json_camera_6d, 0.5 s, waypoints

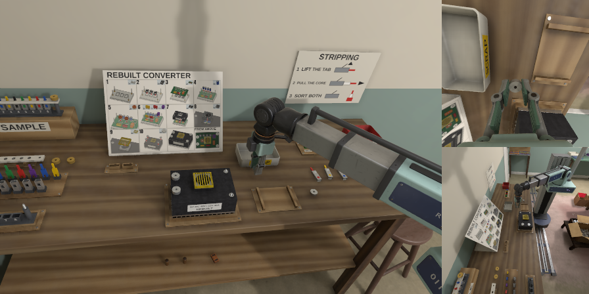R 121 70 1007, -9 76 64, 30 64 -71, 24. Base. Camera 753, 9 -76 -64
{"arm": {"position": [0.121, 0.070, 1.007], "rotation": [0.949, -0.128, 0.287, 0.300, 0.638, -0.709], "gripper": 0.024}, "base": [0.000, 0.000, 0.000]}

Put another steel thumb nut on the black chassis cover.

{"arm": {"position": [0.082, 0.053, 0.966], "rotation": [0.475, -0.535, 0.698, 0.875, 0.371, -0.311], "gripper": 0.000}, "base": [0.000, 0.000, 0.000]}
